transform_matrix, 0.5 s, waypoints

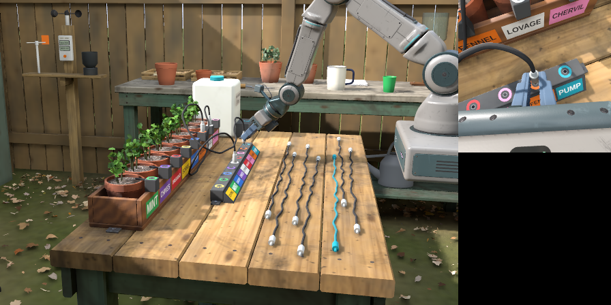R 643 -195 80, 68 -20 -71, -27 -96 1, 12. Base. Camera 325 1576 487, 20 -95 -25, -98 -21 1
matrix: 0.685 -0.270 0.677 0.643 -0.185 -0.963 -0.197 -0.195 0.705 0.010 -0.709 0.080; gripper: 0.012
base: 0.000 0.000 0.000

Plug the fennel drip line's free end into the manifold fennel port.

matrix: 0.659 -0.270 0.701 0.643 -0.180 -0.963 -0.202 -0.195 0.730 0.007 -0.684 0.064; gripper: 0.000
